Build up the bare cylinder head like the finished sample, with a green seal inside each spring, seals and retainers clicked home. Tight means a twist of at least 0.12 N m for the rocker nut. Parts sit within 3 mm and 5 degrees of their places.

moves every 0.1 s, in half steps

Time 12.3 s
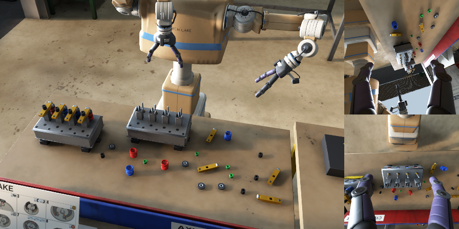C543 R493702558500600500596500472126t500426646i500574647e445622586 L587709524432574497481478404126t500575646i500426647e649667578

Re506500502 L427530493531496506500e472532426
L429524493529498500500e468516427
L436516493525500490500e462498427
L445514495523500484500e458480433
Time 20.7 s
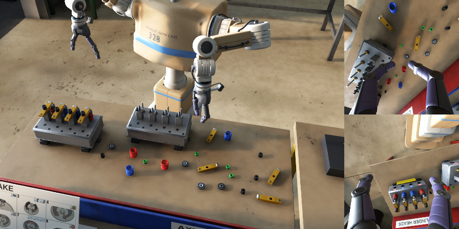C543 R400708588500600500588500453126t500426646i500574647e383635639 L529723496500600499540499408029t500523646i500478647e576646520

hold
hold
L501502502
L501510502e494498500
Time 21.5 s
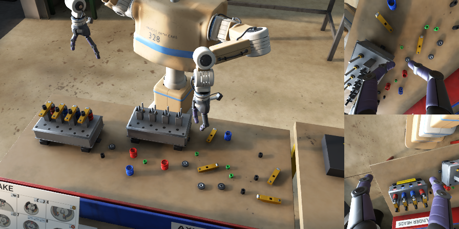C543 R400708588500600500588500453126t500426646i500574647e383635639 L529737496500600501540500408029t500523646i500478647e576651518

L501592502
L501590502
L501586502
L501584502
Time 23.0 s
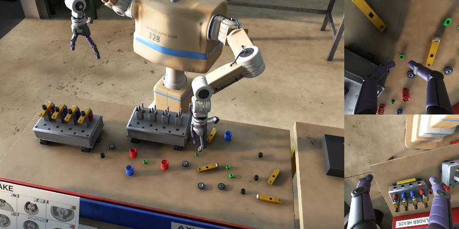C543 R400708588500600500588500453126t500426646i500574647e383635639 L529767497500600500541500409029t500523646i500478647e572669513

L499512502
L499528502499502502500
L502540501
L502544501
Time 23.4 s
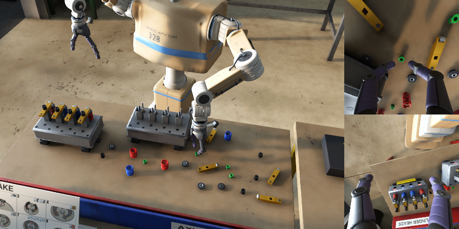C543 R400708588500600500588500453126t500426646i500574647e383635639 L529773496500600500540500408029t500523646i500478647e572672512

L501538502
L501528504
L501514502
L499506502
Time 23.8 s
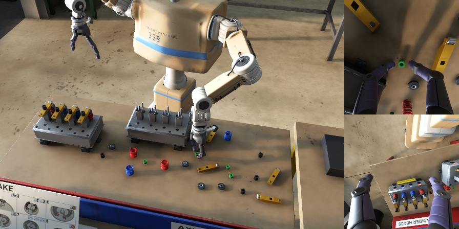C543 R400708588500600500588500453126t500426646i500574647e383635639 L529779496500600500540500408029t500523646i500478647e570677512

hold
L501498502
hold
hold
L501500502
hold
L502502501
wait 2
Lt500496500i500504500
hold
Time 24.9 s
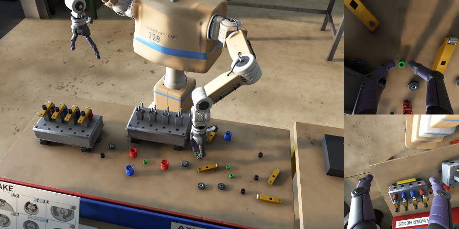C543 R400708588500600500588500453126t500426646i500574647e383635639 L529779496499600500540500408028t500522646i500478646e570677512

Lt500496500
Lt500496500i500504500
Lt500496500i500504500
Lt500496500i500504500
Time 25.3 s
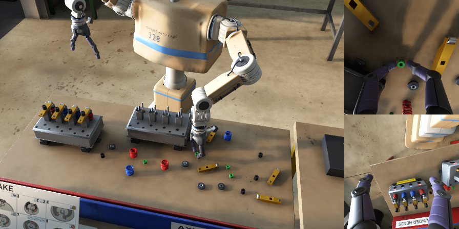C543 R400708588500600500588500453126t500426646i500574647e383635639 L529779496500600500540500408020t500518646i500482646e570677512

Lt500496500i500504500
Lt500495500i500504500
Li500504500
Lt500499500i500501500
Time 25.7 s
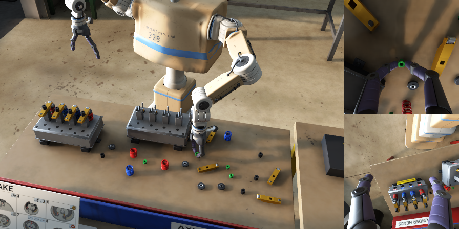C543 R400708588500600500588500453126t500426646i500574647e383635639 L529779496500600499540499408014t500515646i500485647e570677512

Lt500496498i500505498
L501502504t500493497i500510496
L501500504t500492497i500511496
L501488504
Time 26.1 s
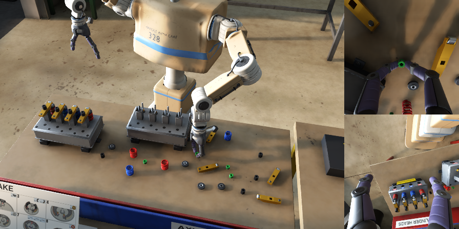C543 R400708588500600500588500453126t500426646i500574647e383635639 L529779496500600499540500408011t500514646i500486646e570677512

L501472504
L499448504t500496499i500506498
L495428505t500498499i500503499
L485412510t500497499i500504499e498444506
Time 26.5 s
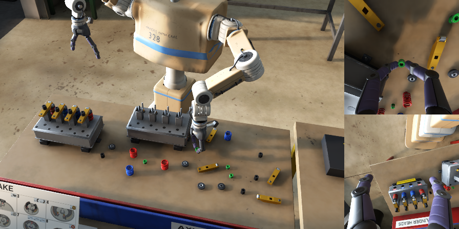C543 R400708588500600500588500453126t500426646i500574647e383635639 L528770497499600499540500408012t500515646i500486646e572672513

L474404518501498498500t500496498i500506498
L464404527501488498500t500495498i500507497
L453412535502480499500t500494498i500508497
L443422541502474501500i500509496e456452511
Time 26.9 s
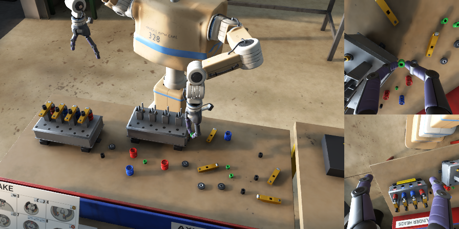C543 R400708588500600500588500453126t500426646i500574647e383635639 L522753501500600499545499411012t500514645i500486646e569660514

L435428547500470500500t500493498i500510496e444446516
L434438551500470500500e438446521
L429442555502468501500e434450523
L430452560502468501500e432466523
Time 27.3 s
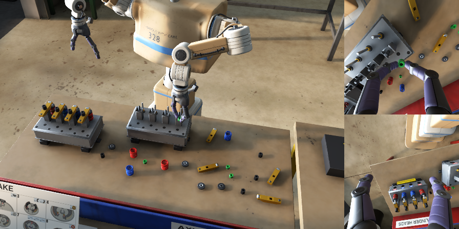C543 R400708588500600500588500453126t500426646i500574647e383635639 L507737512500600499565500424011t500514646i500486646e558649518

L426458565502468501500e431470527
L429470570502468501500e429474531
L430480574502470501500e428484530
L436502574500476500500e432502523
